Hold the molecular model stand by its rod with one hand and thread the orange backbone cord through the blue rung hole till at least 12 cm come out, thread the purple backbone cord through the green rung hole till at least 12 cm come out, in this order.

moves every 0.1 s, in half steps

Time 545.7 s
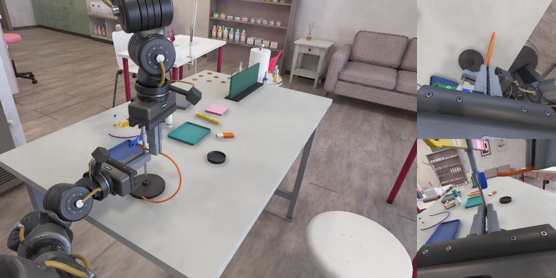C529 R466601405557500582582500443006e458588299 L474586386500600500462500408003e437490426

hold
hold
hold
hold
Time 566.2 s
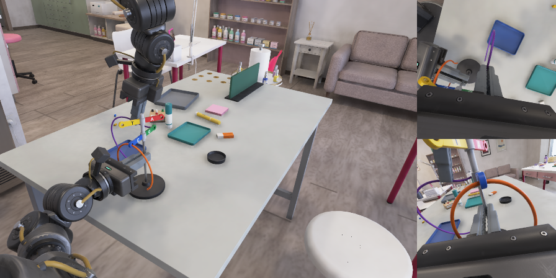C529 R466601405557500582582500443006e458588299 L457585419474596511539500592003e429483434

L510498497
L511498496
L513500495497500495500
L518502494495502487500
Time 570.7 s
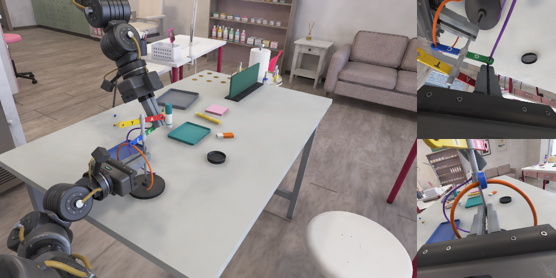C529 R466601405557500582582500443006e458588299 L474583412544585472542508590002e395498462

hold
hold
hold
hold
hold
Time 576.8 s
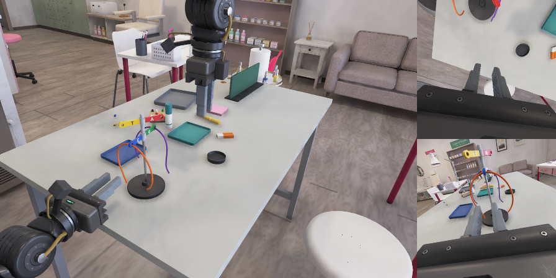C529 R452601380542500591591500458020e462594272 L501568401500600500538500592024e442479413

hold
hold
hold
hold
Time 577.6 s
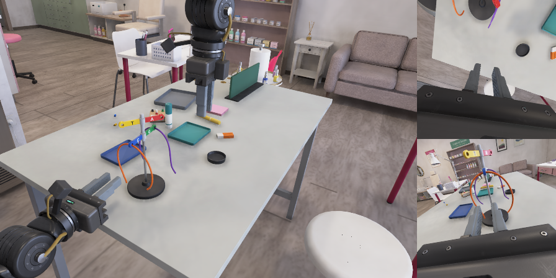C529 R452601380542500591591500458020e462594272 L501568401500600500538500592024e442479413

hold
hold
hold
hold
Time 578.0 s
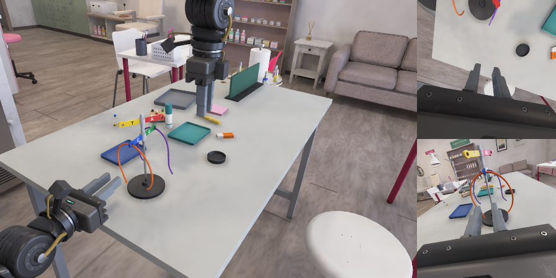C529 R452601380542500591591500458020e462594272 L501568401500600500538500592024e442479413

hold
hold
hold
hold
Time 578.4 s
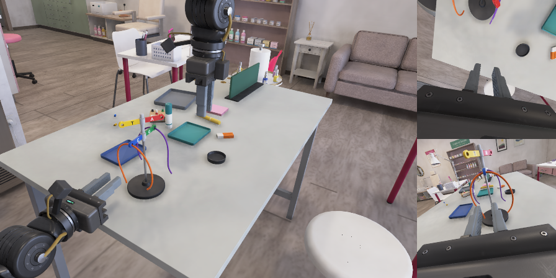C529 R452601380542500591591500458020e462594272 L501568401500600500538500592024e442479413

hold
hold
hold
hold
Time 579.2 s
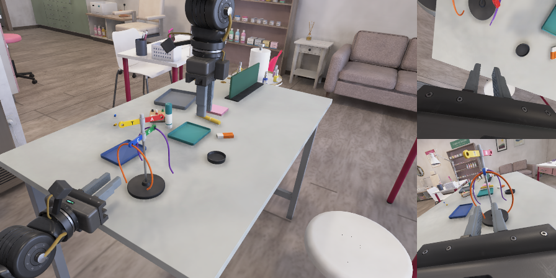C529 R452601380542500591591500458020e462594272 L501568401500600500538500592024e442479413

hold
hold
hold
hold
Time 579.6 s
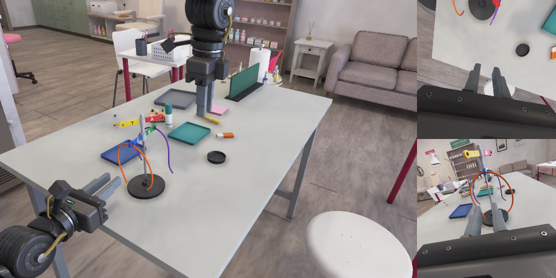C529 R452601380542500591591500458020e462594272 L501568401500600500538500592024e442479413

hold
hold
hold
hold
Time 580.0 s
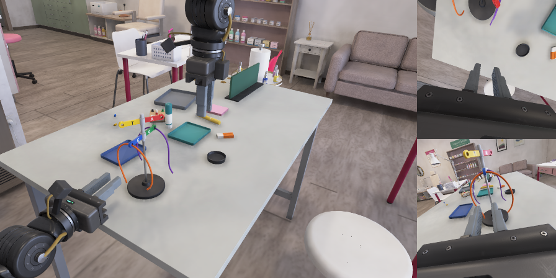C529 R452601380542500591591500458020e462594272 L501568401500600500538500592024e442479413

done
